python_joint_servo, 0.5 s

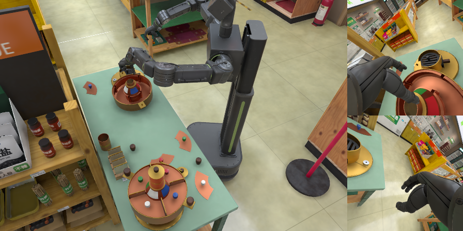R joints 113 77 -118 115 60 -61 59, 511 -361 173, 0 -1 -100, 98 -20 0, 34, tips 12 16 104, 20 62 105, 5 63 106, -8 34 56, -18 32 50. L joints 106 30 -110 92 82 -43 42, 594 33 202, -1 -10 -100, -87 49 -4, 74, tips 13 5 105, 20 -80 107, 5 -83 105, -8 -34 56, -18 -33 50. Torso joints 663. Base. Camera 246 1269 1170, 4 -68 -74, -100 -7 1
right.servo_j([1.966, 1.342, -2.057, 2.014, 1.053, -1.057, 1.034])
right.gripper.move(0.034)
right.move_thumb(0.012, 0.016, 0.104)
right.move_index(0.020, 0.062, 0.105)
right.move_middle(0.005, 0.063, 0.106)
right.move_ring(-0.008, 0.034, 0.056)
right.move_little(-0.018, 0.032, 0.050)
left.servo_j([1.842, 0.522, -1.915, 1.612, 1.433, -0.744, 0.731])
left.gripper.move(0.074)
left.move_thumb(0.013, 0.005, 0.105)
left.move_index(0.020, -0.080, 0.107)
left.move_middle(0.005, -0.083, 0.105)
left.move_ring(-0.008, -0.034, 0.056)
left.move_little(-0.018, -0.033, 0.050)
torso.move(0.663)
base.move(0.000, 0.000, 0.000)

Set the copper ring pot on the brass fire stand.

right.servo_j([1.965, 1.341, -2.057, 2.014, 1.052, -1.056, 1.034])
right.move_index(0.020, 0.062, 0.106)
right.move_middle(0.005, 0.062, 0.106)
right.move_little(-0.018, 0.033, 0.049)
left.servo_j([1.827, 0.686, -1.959, 1.727, 1.388, -0.672, 0.748])
left.move_index(0.020, -0.084, 0.105)
left.move_middle(0.005, -0.084, 0.105)
left.move_ring(-0.008, -0.034, 0.055)
